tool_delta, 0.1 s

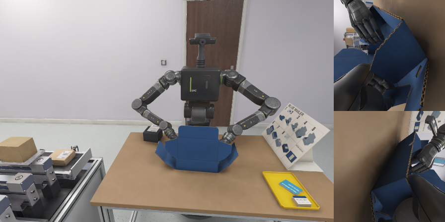R 55 695 965, -13 57 -81, 99 0 -15, 47, tips 15 16 124, 21 77 125, 4 78 125, -12 78 122, -27 81 109. L 268 679 879, -15 68 -71, 98 1 -20, 0, tips 11 -38 124, 23 -51 125, 4 -50 125, -13 -49 122, -28 -49 109. Base. Camera 727, -1 37 93, 100 3 0

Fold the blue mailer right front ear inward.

R489499513500500500501t500500500i500500500m500500500r500500500l500500500 L505501505500501500500t506473488i496515493m501507497r500502499l500499500 B500500500
